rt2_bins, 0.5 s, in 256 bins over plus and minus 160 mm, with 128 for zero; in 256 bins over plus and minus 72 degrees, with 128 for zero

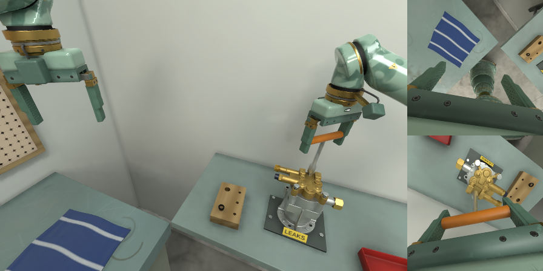R 521 -361 1125, 0 0 -100, -21 98 0, 104. L 516 221 1239, 0 0 -100, 0 -100 0, 110. Base. Camera 150 -10 1410, 84 -9 -54, -11 -99 0

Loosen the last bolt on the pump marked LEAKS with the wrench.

0 128 128 124 128 128 128 39 128 128 128 128 128 128 0 128 128 128
